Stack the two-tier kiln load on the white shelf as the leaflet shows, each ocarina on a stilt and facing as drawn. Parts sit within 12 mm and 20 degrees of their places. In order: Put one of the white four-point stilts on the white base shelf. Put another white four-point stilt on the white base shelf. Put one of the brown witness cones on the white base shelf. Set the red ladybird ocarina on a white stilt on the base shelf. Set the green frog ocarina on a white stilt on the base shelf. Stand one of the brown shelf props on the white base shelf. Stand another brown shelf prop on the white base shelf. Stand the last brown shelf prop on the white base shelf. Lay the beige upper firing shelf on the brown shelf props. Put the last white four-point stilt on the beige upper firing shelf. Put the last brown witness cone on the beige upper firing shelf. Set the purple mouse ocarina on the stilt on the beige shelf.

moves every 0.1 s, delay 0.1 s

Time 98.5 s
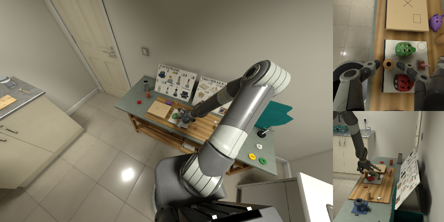C553 R529710380454586524544498590043t500466676i530625657m500532678r470624657e584562326

R510481497493511498500
R517482497487520497500
R524486497485527496500
R529490496485530495500t500495500m500505500
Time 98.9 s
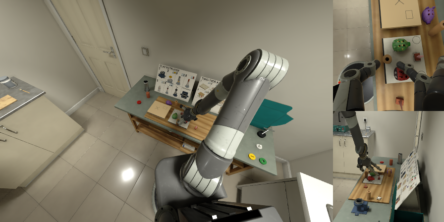C553 R534703379460589522558506581043t500466676i530625657m500532678r470624657e569551324

R532495495486531494500t500493500m500507500
R533498496487531493500
R533500496488532493500
R533500495489533492500
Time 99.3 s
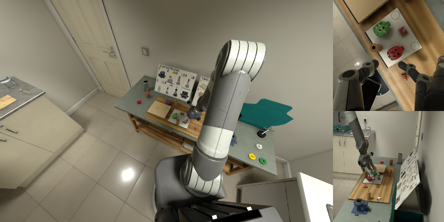C553 R548700377477596517589514543054t500461676i530625657m500538678r470624657e551545324

R534501494491533491500
R533501494493533491500
R533501495495533491500
R533500496496533490500
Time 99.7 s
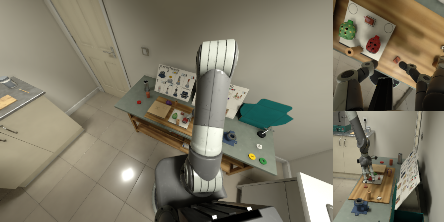C553 R563700374495599511599506491057t500459676i530625657m500539678r470624657e537546327

R533501495497533489500
R533501495498533489500
R534501495500533488500
R534501495502533487500
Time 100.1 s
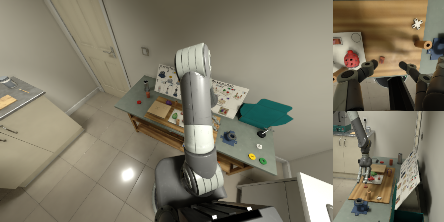C553 R578700372513599505582492443057t500459676i530625657m500539678r470624657e522553332

R533501494504532487500
R533501494505531487500
R533501495507531487500
R533501495508530486500
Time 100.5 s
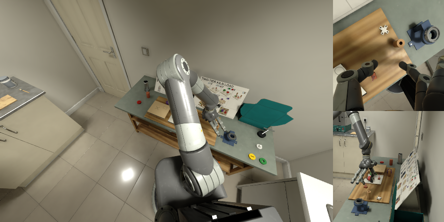C553 R594700369531595499542485410057t500459676i530625657m500539678r470624657e508566340

R530501495508527487500
R525501496508523489500
R519500497506517491500
R513500498504511493500
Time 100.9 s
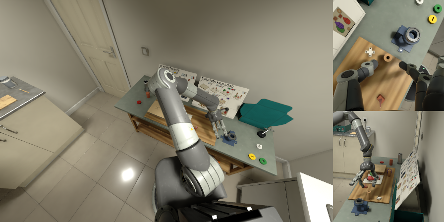C553 R607700367546588494499494400057t500459676i530625657m500539678r470624657e498583346

R506500499502505496500
R501500499501501499500
hold
R500500500
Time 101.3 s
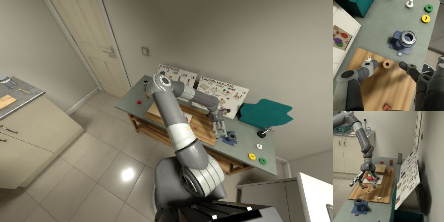C553 R611700367551586492488498401057t500459676i530625657m500539678r470624657e495589347

hold
hold
hold
R500510500
R500520501t500504500m500496500
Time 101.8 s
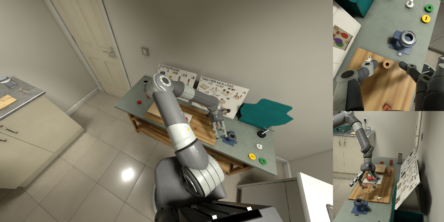C553 R611700367551586492488498401057t500459676i530625657m500539678r470624657e495589348

R500524501t500505500m500495500
R500523500
R500518500t500501500m500499500
R500511500t500503499i500497502m500495499r500498502
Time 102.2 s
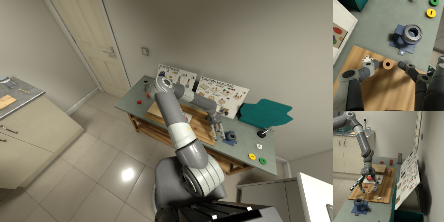C553 R611710367551586492488498401049t500463676i530625657m500535678r470624657e497595351

R500505500t500503500i500499500m500497500r500500499
Rt500502500i500499501m500496500r500499500
Ri500502499m500500501r500501499
R500500500t500502500i500500501m500497500r500503498
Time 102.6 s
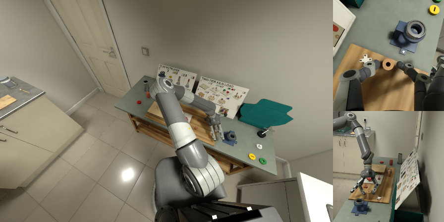C553 R611713367551586492488498401043t500465675i530623658m500532678r470621660e498597352

Ri500500499m500497500r500505496
Rt500504500m500495500
Rt500504500m500495500
Rt500504500m500495500
